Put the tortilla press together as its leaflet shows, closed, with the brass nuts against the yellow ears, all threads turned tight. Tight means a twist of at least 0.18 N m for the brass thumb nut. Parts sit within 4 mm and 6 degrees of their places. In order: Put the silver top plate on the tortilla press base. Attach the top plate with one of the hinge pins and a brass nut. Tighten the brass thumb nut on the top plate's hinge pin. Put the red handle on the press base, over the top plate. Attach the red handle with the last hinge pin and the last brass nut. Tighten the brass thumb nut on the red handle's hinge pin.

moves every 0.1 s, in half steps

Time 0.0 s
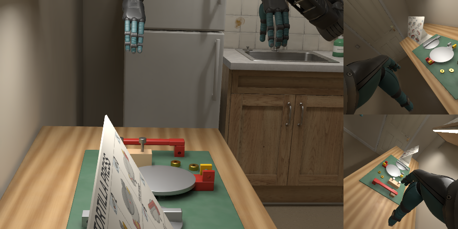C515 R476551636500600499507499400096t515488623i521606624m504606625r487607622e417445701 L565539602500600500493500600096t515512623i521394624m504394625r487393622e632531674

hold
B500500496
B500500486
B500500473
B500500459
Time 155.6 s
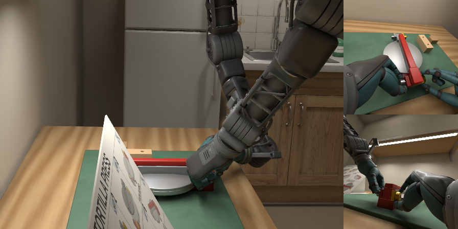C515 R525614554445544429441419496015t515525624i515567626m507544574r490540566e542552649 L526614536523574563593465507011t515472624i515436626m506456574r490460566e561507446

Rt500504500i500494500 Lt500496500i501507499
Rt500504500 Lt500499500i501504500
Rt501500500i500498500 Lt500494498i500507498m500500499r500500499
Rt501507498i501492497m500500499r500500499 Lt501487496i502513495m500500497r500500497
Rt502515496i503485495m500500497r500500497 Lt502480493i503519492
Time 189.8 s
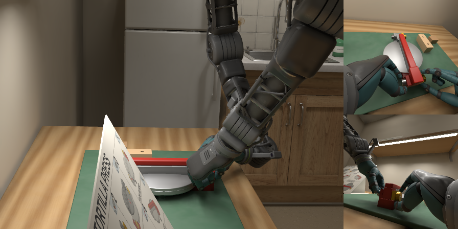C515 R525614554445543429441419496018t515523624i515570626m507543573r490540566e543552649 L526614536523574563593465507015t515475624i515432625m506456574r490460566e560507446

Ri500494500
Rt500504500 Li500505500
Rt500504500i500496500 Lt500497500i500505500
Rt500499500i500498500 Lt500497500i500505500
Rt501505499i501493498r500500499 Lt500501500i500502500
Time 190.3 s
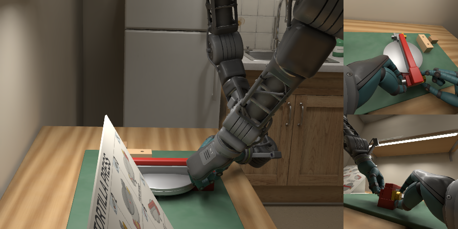C515 R525614554445544429441419496012t515527624i515565626m507543573r490540566e543552649 L526614536523574563593465507009t515471624i515438626m506456575r490460566e560507446

Rt501510497i502488496m500500497r500500497 Lt501493498i501508497m500500499r500500499
Rt501514496i502485495 Lt502485495i503515494m500500497r500500497
Rt501514496m500500497r500500497 Lt502480493i503519492
Rt501515496i502486496m500500497r500500497 Lm500500497r500500497
R500498500500500487500i502485495m500500497 L501498502500500513500t502481494i503518493m500500497r500500497
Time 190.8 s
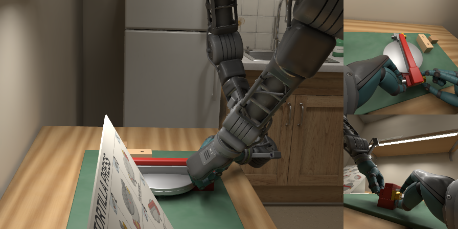C515 R525614554445544429441419496010t515528624i515563625m507543570r490540562e543552649 L526614536523574563593465507006t515469624i516440625m506456572r490460563e560507446

R498496501503500468500m500500497r500500497 L504498502499500531500m500500497
R498494501504498456500t502516496m500500497r500501497 L507498502496500544500m500500497r500500497
R496494501503498455500m500500497 L507498499496500546500
R496496501503500455500t503518494i503483494m500500497r500501498 L507500499496500546500m500500497r500499497
R496496501504500454500t503519494i503482494r500501498 L509502498497498548500e548526519
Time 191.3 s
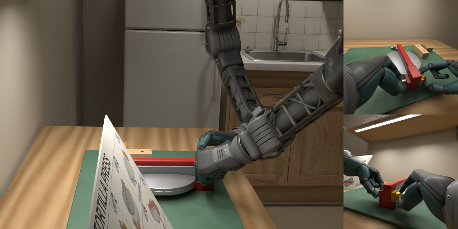C515 R525614554465562430416446494010t514528624i515563625m507543565r490541558e542548661 L526614536496580560600500507007t515469624i516440625m506455568r490459559e583516448

R493496501504500446500m500501498 L507502499496498556500m500500497r500499498e520528520
R493498501506500439500r500501499 L507500499495500562500
R491498502505500438500r500501499 L508502501496502564500t501481494m500500497r500499499
R493498501504500441500e521480530 L507504502495502562500
R491498502506500442500e529482521 L507504502496500559500
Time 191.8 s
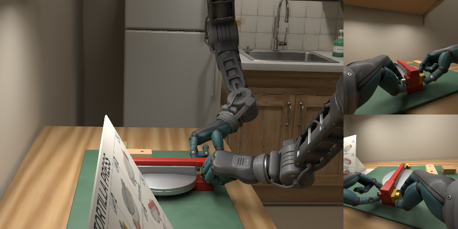C515 R524614554502574433400496493010t515529624i515563625m507544563r490543556e544544671 L527613536455568558585552507007t516469624i516440625m506455564r490458557e586525456

R493498501504500444500e499492516 L508504501496500556500
R492500499502500448500 L504504502495500552500
R494498499502500460500 L503504500496500541500
R498498501501500479500 L503502500499500521500
hold
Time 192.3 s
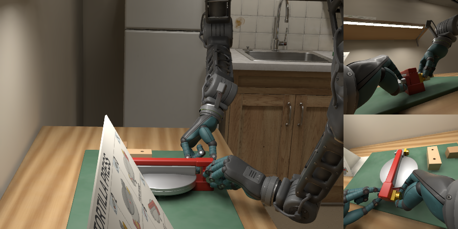C515 R524614554530569434406534493010t514529624i515563625m507544563r490543556e539543674 L527614536432546557559581505006t516469624i516440625m506455563r490458556e584536466

hold
hold
Rt502510498i502489497 Lt500490497i502511497
Rt500501500i500499500 Lt500499500i500501500
Rt500498500i500502500 Lt500502500i500498500
Rt500496500i500504500 Lt500504500i500496500
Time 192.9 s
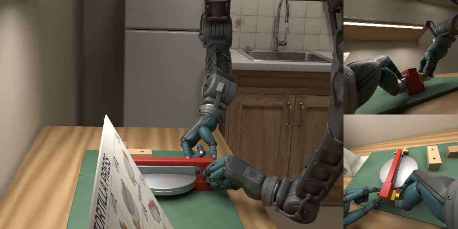C515 R524614554530569434406534493012t514527624i515565626m507544563r490543556e539543674 L527614536432546556559581505009t516471624i515438626m506455563r490458556e584536466

Rt500496500i500504500 L498500501t500504500
Ri500503500
Ri500502500m500499505r500498504 Lt500501500i500497500m500501504r500501504
Rt501499500m500499507r500499505 Lm500501505
Rm499500508r500499505
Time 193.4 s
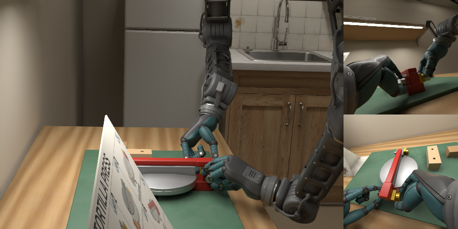C515 R524614554530569434406534493018t514524624i515570626m507543567r490542559e538543674 L527614536432546556559581505014t516474624i516434626m506456566r490459559e583536466

Rm499500506r500499506
R500500500500500510500m500500502 L499500498501500492500
R502498499499500528500m500500502r500499504 L496498498502500473500
R507498499498500542500e557494491 L496496498503500455500e506458455
R508500501497500551500e535498490 L496494498504500446500m500500502r500501502
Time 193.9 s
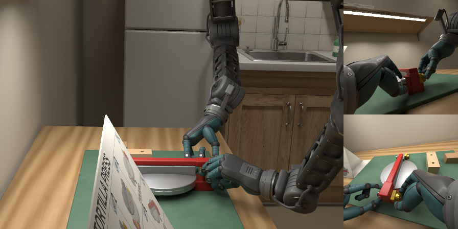C515 R524613554518573434402517493018t515523624i515570626m506543573r490540565e545542673 L527614536441557557573569506014t516474624i516433626m506456568r490459560e584531460

R508502501496500556500m500500501e499508486 L493494498504500444500i499500500r500501504
R507500499496500559500e470518478 L492496499503500442500m500499503r500501504
R506500498494500561500e467522467 L490496497504500441500t499500501m500500502r500500503
R504500499494500563500 L492498499506500439500m500500502r500500502
R507502499494500558500 L492498499504500444500m500500502
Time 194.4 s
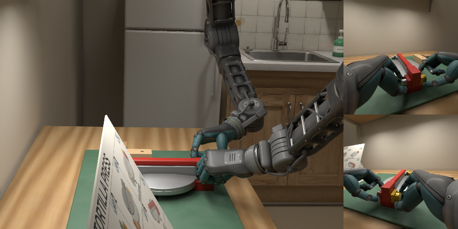C515 R524614555478569431407464493018t515523624i515570626m506543574r490540566e542546666 L526614536478577560597521508015t515474625i515433626m506457571r490460565e586519451

R507502499497500551500 L494498502503500449500m500500502e474474480
R504504499497500548500 L494498502504500454500m500500502e437470478
R504504499497500545500 L493500501504500454500m500500502
R504504499497500545500 L493502498503500452500
R503504500496500541500 L494502499503500455500
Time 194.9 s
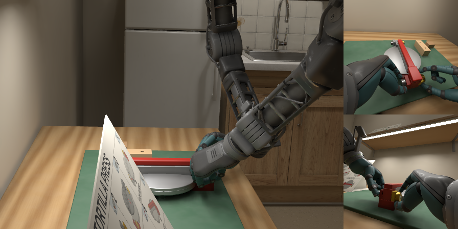C515 R525614554451550429432427495018t515523624i515570626m506543574r490540566e543551654 L526614536514577562597477507015t515474625i515433626m506457574r490460566e570511446

R500504500497500525500 L498502497501500472500e423468499
R500502500 L500502497
hold
hold
Rt500504501i500494500 Lt500493500i500506500
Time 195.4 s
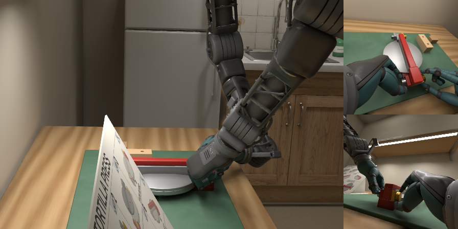C515 R525614554445544428441419496018t515523624i515570626m506543574r490540566e543552650 L526614536523575562593465507015t515474625i515433626m506457574r490460566e560507446

hold
Rt500505500i500493500 Lt500493500i501507500
R500500500t500506500i500493500 Lt500499499i501507499
Rt501502499i500497499 Lt501493498i501506498
Rt501510498i501490497m500501499r500500499 Lt501485495i502512495m500500497r500500498
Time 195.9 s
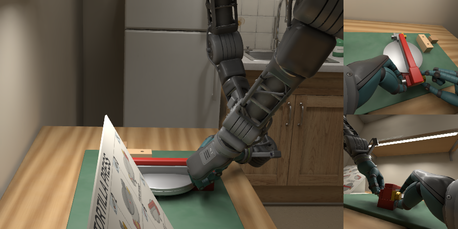C515 R525614554445544429441420496012t514527625i515564626m506543574r490540566e543552650 L526614536523575562593465507007t515470625i515439626m506457574r490460566e560507446

Rt502517495i503484494m500500497r500500497 Lt502477492i503518493r500500497
Rt502522493i503480493 Lt502477492i503519493m500500497
R500500500500500497500m500500497r500500497 L499500498501500504500m500500497r500500497
R498498501502500480500t502522493i504480492m500500497r500500497 L500498500499500521500t502479493m500500497r500500497
R497496500503500462500i504479492m500500497 L503498500498500540500m500500497
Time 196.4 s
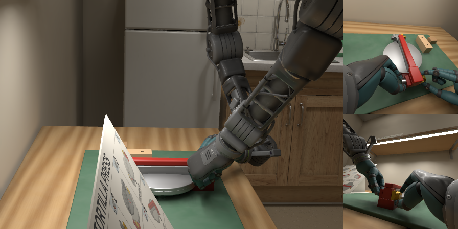C515 R525614554448547429436423496009t514529624i515562625m507544570r490540562e543551652 L526614536519576562595471507005t515468624i516440625m507456569r490460561e565509446

R496494501504500454500m500500497r500501497 L506498501496498546500m500500497r500500497
R496494501504498454500 L506498498496498546500e589534517
R496496501503500455500i502480493m500500497r500501497 L506500498496500546500m500500497r500499497
R496496501503500449500 L504500499495500552500e532526518
R493496501504500441500t503521493m500500497r500501498 L506500498496500559500m500500497
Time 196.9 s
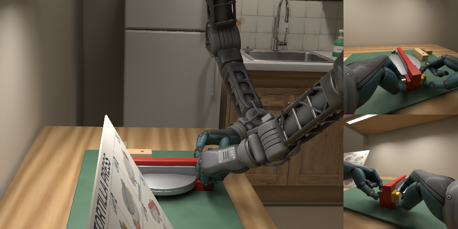C515 R524614554473567431410458494009t514529624i515562625m507544566r490541558e542547665 L526614536484579559599514508005t516468625i515440625m507456565r490459557e585518450

R491496502505500438500 L506500501496500564500m500499498r500499499
R493498501505500438500e513480536 L508502501496500564500
R491498502504500441500m500501499r500501499e525482526 L507502502495500562500
R491498502504500444500e514488517 L506504501496500559500m500500499r500499499
R493498501502500448500 L506504501496500554500
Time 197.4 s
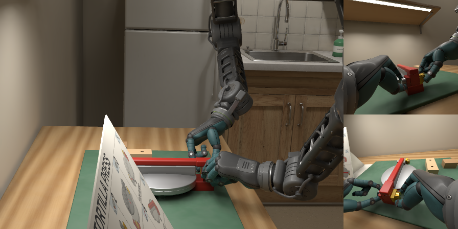C515 R524614554513573433401512493010t515529624i515563626m507544563r490543556e545543672 L527614536444560557576565507006t516468625i515440625m507455563r490458556e585530459

R493498501503500452500 L506504501497500548500
R496498501504498469500 L503502500496500531500
hold
R500496500500500497500
L499500498500500500500
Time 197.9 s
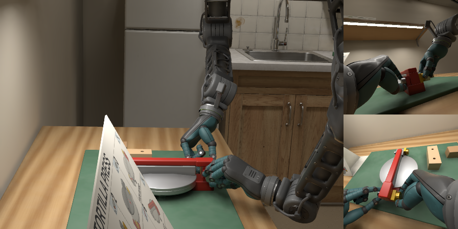C515 R524614554530570435406534493010t514529624i515563626m507545563r490543556e538543674 L527614536431546556559581505006t516468625i515439625m507455563r490457556e584536466

hold
Rt503516496i503482494 Lt501483494i503516494
Rt501506498i501493498 Lt500493498i501506498
Rt500499500i500501500 Lt500501500i500499500
R500498500t500497500i500503500 L500500500t500503500i499497500
Rt500496500i500504500 Lt500504500i500495500
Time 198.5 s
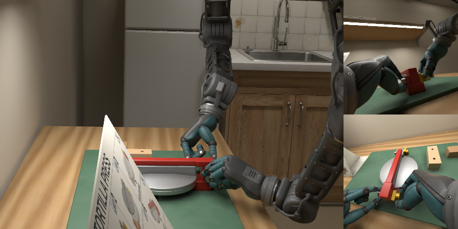C515 R524613554530569435406534494013t513527624i515566626m507545563r490543556e539543674 L527614536431546556559581505009t516471625i515438625m507455563r490457556e584536466

Rt501494500i500506499m500499504r500498504 Lt500505500i500494500m500500502r500502504
Rt501496500m500500506r500497506 Li500496500m500501507r500501505
Rt501499500m500500506r500497507 Lt500502500m500501509r500501505
R500500500500500503500i500501500m499500506r500499506 L500500500500500497500t499500500m500501507r500501506
R501500502499500518500m499499505 L499498498501500482500m499500505r500501505e497482480
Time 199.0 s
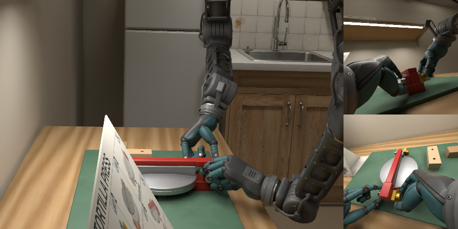C515 R524613554530570435406534493019t514523624i515571625m507544570r490540563e539543674 L527614536432547556559580505016t515475625i515432625m507457571r490459562e584536466

R503500500497500535500 L496496498502500463500t500499500r500501504
R507502499497500548500i500499500m500500502r500500501e553496489 L496496498505500451500
R508500501497500555500r500500501e519504488 L496496498505500445500m500500501
R508500501496500559500e482514484 L492494499504500444500
R506500498494500561500e463522473 L490494497504500441500
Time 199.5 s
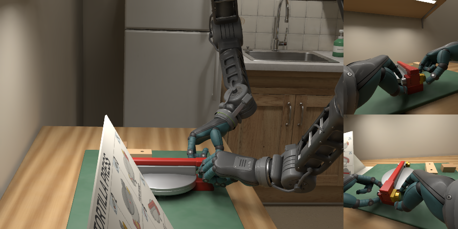C515 R524614555498574433401491493019t514523624i515571625m506543574r490540566e545543671 L527614536457570558588547507015t515474625i515432625m506457574r490460566e585524455

R506500498494500561500 L492498499503500439500
R507500499494500561500 L493498498504500441500
R508502501495500555500 L494498502505502445500
R504504499495500549500 L491498502506502452500e454472480
R502504499497500545500 L491498502504500454500e423468479
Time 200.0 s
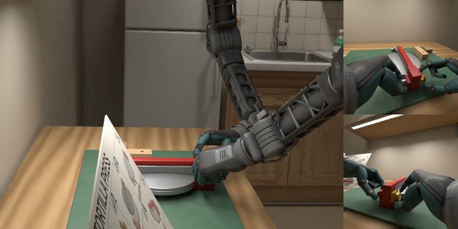C515 R525614555462560430418443495019t514523624i515571625m506543574r490540566e543548661 L526613536497579561600498507015t515474625i515432625m506457574r490460566e582516448

R504504499497500545500 L493502498503500452500e402464482
R504504499497500545500 L496502501503500452500
R504504499497500535500 L495502496500500464500
L500502497501500482500
Rt501500500
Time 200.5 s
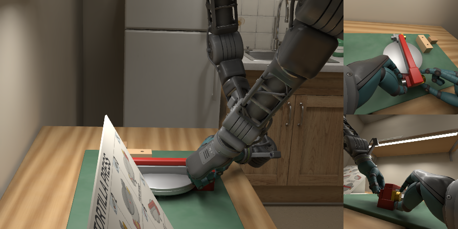C515 R525614554445543428441419496019t514523624i515571625m506543574r490540566e543552650 L526613536523574563594465506015t515474625i515432625m506457574r490460566e561507446

L500502500
hold
R500500500 L500502500
R503500500 L503502498500500497500
R503500500501500502500 L503502498
